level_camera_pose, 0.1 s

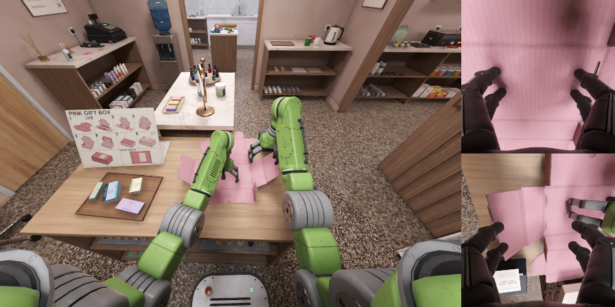R 146 515 456, -14 99 3, -99 -14 -3, 99, tips 19 -58 147, 18 57 147, -18 57 147, -18 -58 147. L -33 646 441, 0 100 1, -100 0 -2, 106, tips 18 60 147, 18 -62 146, -18 -60 147, -18 62 147. Base. Camera 663, 0 73 69, 100 0 0
R536629364486599503401486497099t500500500i500500500m500500500r500500500 L492662360500600501400500498106t500500500i500500500m500500500r500500500 B500500500

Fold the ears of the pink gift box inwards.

R531631361489599507401490497086t500504500i500489500m500489500r500511500 L491665360497600500400497498092t500501500i500506501m500497500r500498500
